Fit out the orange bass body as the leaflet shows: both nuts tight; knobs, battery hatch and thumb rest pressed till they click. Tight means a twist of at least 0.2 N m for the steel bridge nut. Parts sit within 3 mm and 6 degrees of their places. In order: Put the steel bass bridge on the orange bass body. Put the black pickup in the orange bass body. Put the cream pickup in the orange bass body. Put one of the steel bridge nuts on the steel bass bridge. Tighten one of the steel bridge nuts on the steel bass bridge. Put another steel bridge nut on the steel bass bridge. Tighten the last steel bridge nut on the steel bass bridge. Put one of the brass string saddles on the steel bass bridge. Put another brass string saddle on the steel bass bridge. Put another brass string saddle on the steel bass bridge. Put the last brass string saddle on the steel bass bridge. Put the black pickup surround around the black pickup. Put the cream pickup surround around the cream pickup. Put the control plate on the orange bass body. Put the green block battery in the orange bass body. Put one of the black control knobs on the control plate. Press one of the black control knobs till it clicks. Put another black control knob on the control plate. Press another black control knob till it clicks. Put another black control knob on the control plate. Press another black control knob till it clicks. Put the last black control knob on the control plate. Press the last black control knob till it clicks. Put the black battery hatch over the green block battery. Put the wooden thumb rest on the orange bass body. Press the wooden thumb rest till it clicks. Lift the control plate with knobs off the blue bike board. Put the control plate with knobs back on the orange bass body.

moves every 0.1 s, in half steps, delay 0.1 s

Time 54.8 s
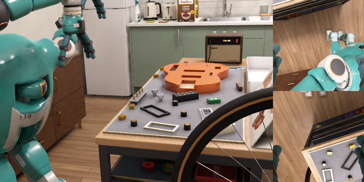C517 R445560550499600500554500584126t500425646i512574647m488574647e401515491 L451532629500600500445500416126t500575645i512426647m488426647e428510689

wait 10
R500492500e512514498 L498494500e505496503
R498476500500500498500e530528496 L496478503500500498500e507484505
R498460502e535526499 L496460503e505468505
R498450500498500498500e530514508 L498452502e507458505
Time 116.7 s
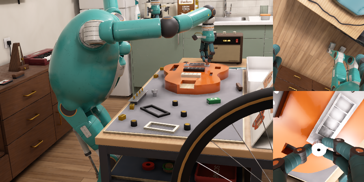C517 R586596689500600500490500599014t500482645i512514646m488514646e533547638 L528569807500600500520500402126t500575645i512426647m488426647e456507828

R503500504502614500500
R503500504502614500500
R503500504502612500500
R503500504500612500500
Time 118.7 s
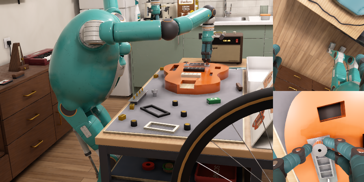C517 R587596689500600500463500407020t500480645i512517646m488518646e533549638 L528569807500600500520500402126t500575645i512426647m488426647e456507828

R500500500498384500500m500508501
R500498500498380500500i500506501
R500500500500380500500m500502501
R500500500500380500500
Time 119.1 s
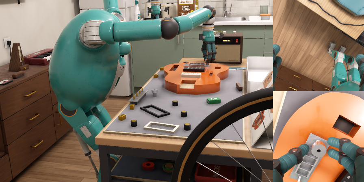C517 R587596690500600500544500410033t500475645i512524646m488525646e533548638 L528569807500600500520500402126t500575645i512426647m488426647e456507828

R500500500498380500500e500494498
R500500500498380500500
R500500500500380500500
R500498500500380500500
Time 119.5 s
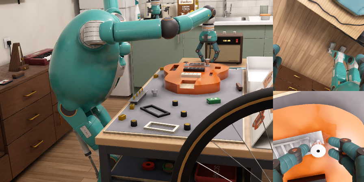C517 R587596690500600500597500478033t500475645i512525647m488525647e533547638 L528569807500600500520500402126t500575645i512426647m488426647e456507828

R500500500500380500500e497494496
R500500500498378500500
R500500500498378500500
R500502500498380500500
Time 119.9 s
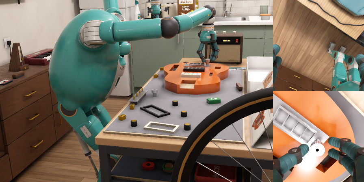C517 R587596690500600500579500562033t500475645i512525647m488525647e533547638 L528569807500600500520500402126t500575645i512426647m488426647e456507828

R500500500500380500500e499496496
R500500500500380500500
R500500500500380500500
R500500500498380500500
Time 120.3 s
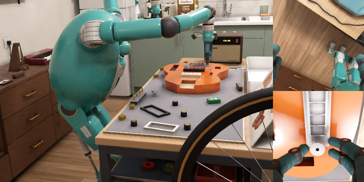C517 R587596690500600500502500600033t500475645i512525647m488525647e533547638 L528569807500600500520500402126t500575645i512426647m488426647e456507828

R500500500498380500500e498494500
R500500500500380500500t500503501i500496500m500495500
R500500500500380500500t500504501i500495500m500494500
R500502500498380500500t500504500i500495500m500494500
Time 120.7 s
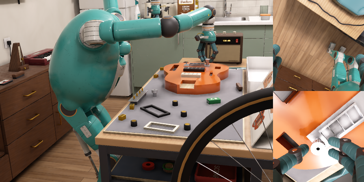C517 R587596690500600500424500565030t500476645i512523647m488523647e533546638 L528569807500600500520500402126t500575645i512426647m488426647e456507828

R500500500498378498500t500506500i500495500m500494500
R500498500500378498500t500506500i500495500m500494500e501494496
R500500500500380500500t500505500i500495500m500494500
R500500500498388500500t500500499i500495500m500499500
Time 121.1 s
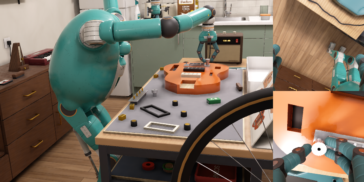C517 R587596690501600500402501482019t500481646i512518647m488516647e533546638 L528569807500600500520500402126t500575645i512426647m488426647e456507828

R500500500498430500500t500507497i500494498m500494498
R502500500500472500500t500514494i500489495m500490495
Rt500517493i500488495m500487495
Rt500513495i500491496m500490496
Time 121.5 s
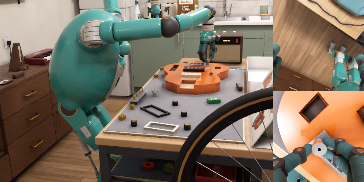C517 R587596690500600500418500442014t500483645i512516646m488514647e533546638 L528569807500600500520500402126t500575645i512426647m488426647e456507828

R500498500500510500500t500514495i500489496m500489496
R500498498500548500500t500513495i500490496
R500498498502588500500t500512495m500490496e502494498
R500498498502606500500
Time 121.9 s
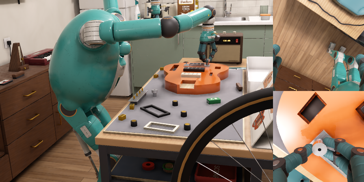C517 R587596690500600500407500463014t500484645i512516646m488514646e533546638 L528569807500600500520500402126t500575645i512426647m488426647e456507828

R500498500500610500500
R498496500500612502500
R498496500502614500500
R498496500502614500500t500513495e500496498
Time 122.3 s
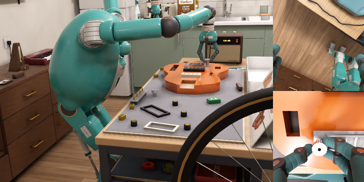C517 R587596689500600500409500542014t500483645i512516646m488514646e533547638 L528569807500600500520500402126t500575645i512426647m488426647e456507828

R498496500502612500500t500512495
R498496500500612500500t500513495
R498496502500612502500t500515494i500489496m500489496
R498496502502612502500t500517493i500487495m500487495e500496502
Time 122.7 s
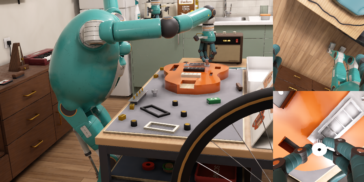C517 R587596689500600500470501595014t500483645i512516646m488514646e533547638 L528569807500600500520500402126t500575645i512426647m488426647e456507828

R498496502502612500500t500518492
R498496502502612500500
R501496504502612500500
R501496504502612500500e500496502
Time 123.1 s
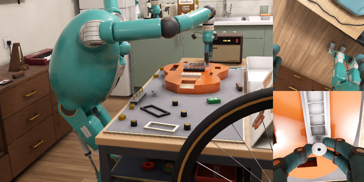C517 R586596689500600500550500587014t500483645i512515646m488513646e533547637 L528569807500600500520500402126t500575645i512426647m488426647e456507828

R501496504500612500500
R501496504500614500500
R503496504502614500500
R502496502502612498500
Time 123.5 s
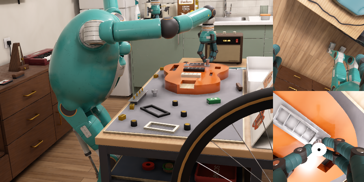C517 R586596689500600500598501522014t500483645i512515646m488513646e533547638 L528569807500600500520500402126t500575645i512426647m488426647e456507828

R502496502502612498500e502496498
R502498502502612500500
R504496501502614500500
R504496501500614500500
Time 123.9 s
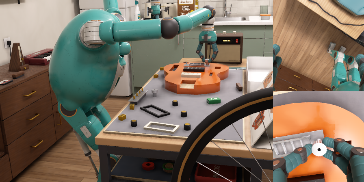C517 R586596689500600500582500443013t500483645i512515646m488513646e533548638 L528569807500600500520500402126t500575645i512426647m488426647e456507828

R504498501500612498500e500496502
R504498499500612498500
R504496499502614500500t500514494i500491496m500490496
R504498499502614500500t500505498i500497499m500497499
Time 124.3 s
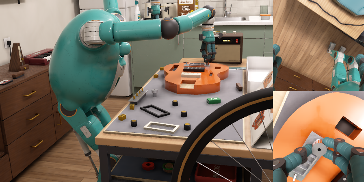C517 R586596689500600500514500401013t500483645i512515646m488513646e533548638 L528569807500600500520500402126t500575645i512426647m488426647e456507828

R504498497500604500500t500499500i500501500m500501500
R502498498500562500500t500498500i500502500m500502500
R502498498500510498500t500497500i500503500m500503500
R500500498498450498500t500496500i500504500m500503500e500490498
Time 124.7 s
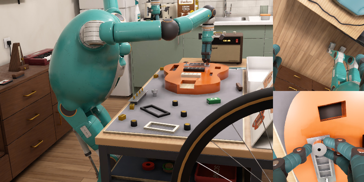C517 R587596689500600501457501410018t500481645i512517646m488516647e533549638 L528569807500600500520500402126t500575645i512426647m488426647e456507828

R500500500498404500500t500493500i500507500m500509500
R500500500498384500500
R500502500500380500500t500497500m500505500
R500500500500380500500
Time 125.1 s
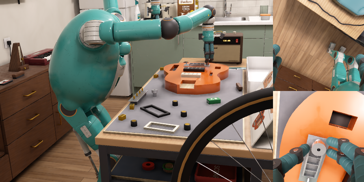C517 R586596689500600500524500403032t500474646i512523646m488524647e533548638 L528569807500600500520500402126t500575645i512426647m488426647e456507828

R500500500498380500500e500492500
R500500500498380500500
R500498500500380500500
R500498500500380500500
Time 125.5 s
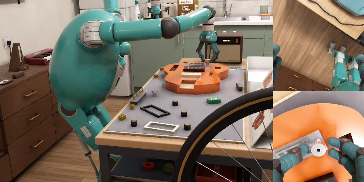C517 R587596689500600500590500457033t500474646i512524646m488524647e533547638 L528569807500600500520500402126t500575645i512426647m488426647e456507828

R500500498498378500500
R500500500498378500500e498492500
R500500500500380500500
R500500500500380500500
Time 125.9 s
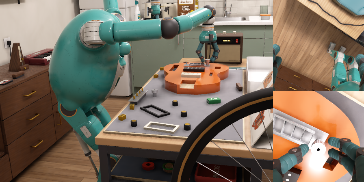C517 R587596689500600500590500543033t500474646i512524646m488524647e533546638 L528569807500600500520500402126t500575645i512426647m488426647e456507828

R500502500500380500500
R500500500500380500500
R500500500498380498500e500492500
R500500500498378498500
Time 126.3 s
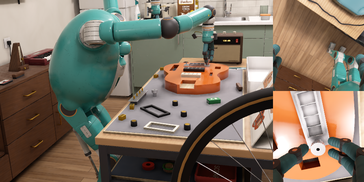C517 R586596689500600500524500597033t500474646i512524646m488524647e533547638 L528569807500600500520500402126t500575645i512426647m488426647e456507828

R500498500500380500500
R500502500500380500500
R500500500498380500500t500504500i500496500m500495500
R500500500498380500500t500505500m500494500e500492502
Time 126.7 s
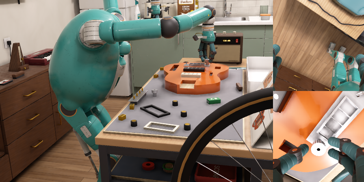C517 R587596689500600500440500580033t500474646i512524646m488524647e533547638 L528569807500600500520500402126t500575645i512426647m488426647e456507828

R500498502500380500500t500505500i500496500m500494500
R502498500500378498500t500505500i500495500m500494500
R500500500500378498500t500505500m500494500
R500502500498380500500t500505500i500496500m500494500
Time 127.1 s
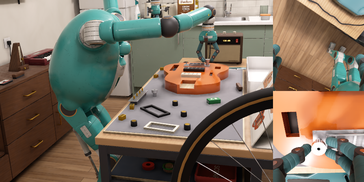C517 R587596689501600500400501503021t500480646i512519646m488517647e533546637 L528569807500600500520500402126t500575645i512426647m488426647e456507828

R500500500498388500500t500500499i500495500m500499499e500494502
R500500500500430500500t500499499
R500500498500474500500t500506498i500497499m500495498
Rt500514495i500494497m500489496
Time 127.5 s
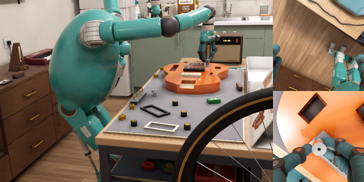C517 R586596689500600500418500443018t500480645i512516647m488516647e533545637 L528569807500600500520500402126t500575645i512426647m488426647e456507828

Rt500521492i500489495m500484494
R500498500500508500500t500521491i500488495m500484494
R500498500500546500500t500519492
R500498498500588500500m500484494
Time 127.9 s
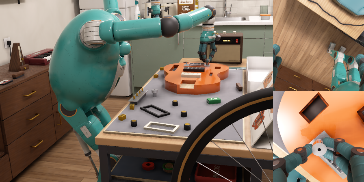C517 R587596689500600500415500447014t500484645i512515646m488514646e533546638 L528569807500600500520500402126t500575645i512426647m488426647e456507828

R500498498500608500500t500516493i500490496m500486495
R500498500500612500500t500514495i500492497m500488496e498496500
R500498500500612500500t500516493i500490496m500486495
R498498500500612500500t500513495i500492497m500488496
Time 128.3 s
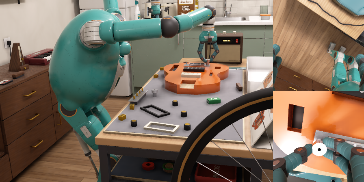C517 R587596689500600500403500522014t500483645i512515646m488514647e533546638 L528569807500600500520500402126t500575645i512426647m488426647e456507828

R498498500502612500500
R498498502502614500500
R500498502500612500500t500516493i500491496m500487495e498496500
R500498502500612500500t500514495i500492497m500488496
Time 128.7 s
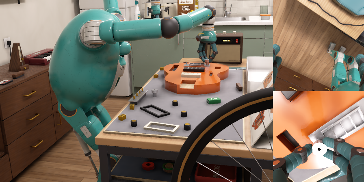C517 R587596689500600500451500587014t500483645i512515646m488514647e533546638 L528569807500600500520500402126t500575645i512426647m488426647e456507828

R500498502502614500500t500516493i500491496m500487495
R500498502502614500500t500517492i500489495m500486494
R501498504502612500500t500520491i500488495m500485494e500496502
R501498504500612500500t500519491
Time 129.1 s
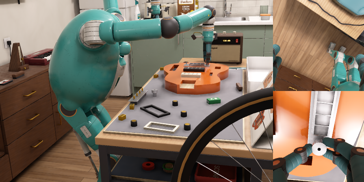C517 R586596689500600500531500595014t500483645i512515646m488513647e533547638 L528569807500600500520500402126t500575645i512426647m488426647e456507828

R501498504500612500500
R503498504502612500500
R503498504502612498500
R502498502502612498500e502496502
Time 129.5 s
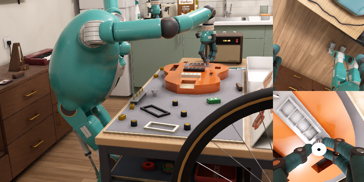C517 R586596689500600500591500542013t500483645i512514646m488513647e533547638 L528569807500600500520500402126t500575645i512426647m488426647e456507828

R502498502502612500500
R502498502502614500500
R504498501502614498500
R504498501500612498500e500498502
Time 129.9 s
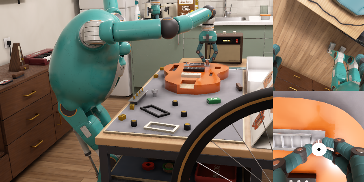C517 R586596689500600500592500461013t500483645i512514646m488513647e533548638 L528569807500600500520500402126t500575645i512426647m488426647e456507828

R504498501500612500500
R504498501502612500500
R504498499502614498500
R504498499500614498500t500515494i500492497m500489496e498498498
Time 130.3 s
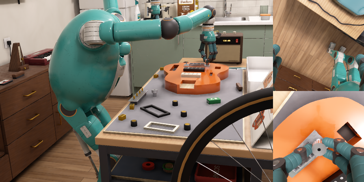C517 R586596689500600500534500406013t500483645i512514646m488513647e533548638 L528569807500600500520500402126t500575645i512426647m488426647e456507828

R504498499500614500500t500505498i500497499m500496499
R504498499500604500500t500499500i500501500m500501500
R502500500500562498500t500498500i500502500m500502500
R502500500500510498500t500497500i500503500m500503500
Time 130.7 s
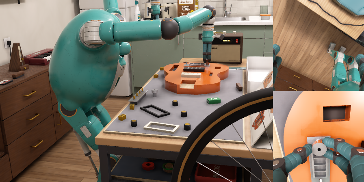C517 R587596689500600500460500409017t500482645i512516646m488516647e533549639 L528569807500600500520500402126t500575645i512426647m488426647e456507828

R500500500500450500500t500496500i500504500m500503500
R500500500500404500500t500493500i500508500m500509499e500492498
R500500500500382500500t500495500i500506500m500510499
R500500500498380500500m500507499
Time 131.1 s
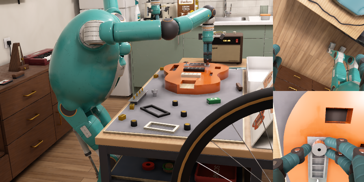C517 R587596689500600500503500400028t500476645i512521646m488521647e533548638 L528569807500600500520500402126t500575645i512426647m488426647e456507828

R500502500498380500500m500502500
R500500500500380500500m500499500
R500500498500380500500i500501500e501494496
R500500498498378500500
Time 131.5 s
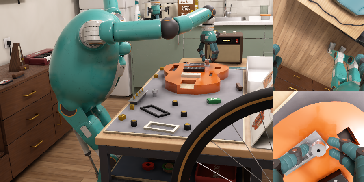C517 R587596689500600500579500439033t500475645i512524646m488525646e533548638 L528569807500600500520500402126t500575645i512426647m488426647e456507828

R500498500498378500500
R500498502500380500500
R500500500500380500500e500494498
R500500498498380500500
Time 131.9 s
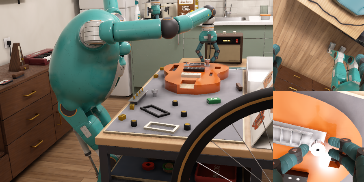C517 R587596690500600500597500523033t500475645i512524646m488525646e533547638 L528569807500600500520500402126t500575645i512426647m488426647e456507828

R500498500498380500500
R500502502500378500500
R500502500500380500500
R500500498498380500500e500494498
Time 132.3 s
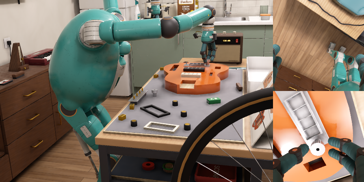C517 R587596690500600500544500590033t500475645i512524646m488525646e533547638 L528569807500600500520500402126t500575645i512426647m488426647e456507828

R500498500498380500500
R500498500500380500500
R500500500500380500500
R502502500498378500500t500504500i500497500m500496500
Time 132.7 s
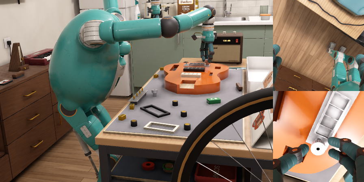C517 R587596689500600500459500591033t500475645i512524646m488525646e533546638 L528569807500600500520500402126t500575645i512426647m488426647e456507828

R500500500498378500500t500505500i500496500m500495500e500494502
R500500500498380500500t500505500
R500500500500380500500t500505500i500496500m500495500
R500500500500380500500t500505500i500496500m500495500
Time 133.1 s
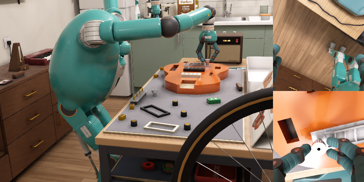C517 R587596689500600500403500525024t500479645i512521646m488520646e533546638 L528569807500600500520500402126t500575645i512426647m488426647e456507828

R500500500500380500500t500501500i500496500m500495500e500494498
R500500500500388500500t500499500i500496500m500495500
R500500500500430500500i500496500m500495500
R500500500500474500500i500496500m500501500
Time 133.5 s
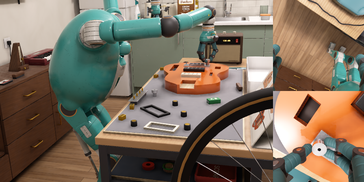C517 R587596689500600500416500446019t500480646i512517646m488516647e533546638 L528569807500600500520500402126t500575645i512426647m488426647e456507828

Rt500504499i500499500m500498499
Rt500512496i500493497m500492497
R502500500500508498500t500518493i500488495m500486495
R500500500500542500500t500525488i500481492m500480491
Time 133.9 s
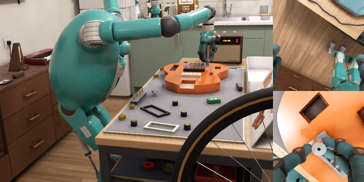C517 R587596689500600500418500443016t500482645i512516646m488515647e533546638 L528569807500600500520500402126t500575645i512426647m488426647e456507828

R500498498500578500500t500524488i500481492m500480491
R500498500500596500500m500480491
R500498500500600500500e498496498
R500498500502602500500
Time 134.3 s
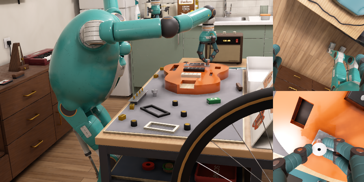C517 R587596689500600500401500486013t500484645i512514646m488514646e533546638 L528569807500600500520500402126t500575645i512426647m488426647e456507828

R500498500500602500500
R500498500500600500500
R500498500500600500500e498496498
R498498500502600500500
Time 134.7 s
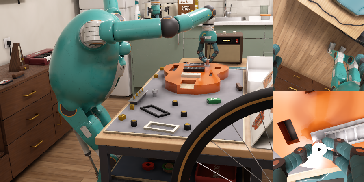C517 R587596689500600499423500564013t500483645i512514646m488513646e533546638 L528569807500600500520500402126t500575645i512426647m488426647e456507828

R500498502502602500500
R500498502500602500500
R500498502500600500500t500525486i500481491m500480490
R500498502502600500500t500529484i500478490m500477489e500496500
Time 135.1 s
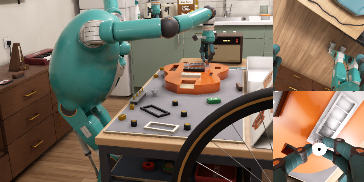C517 R587596689500600499487501599013t500483645i512514646m488513646e533547638 L528569807500600500520500402126t500575645i512426647m488426647e456507828

R500498502502598500500t500532481i500476488m500475487
R501498504500582500500t500533480i500475487m500474486
R501498504500564498500
R501498504500556498500
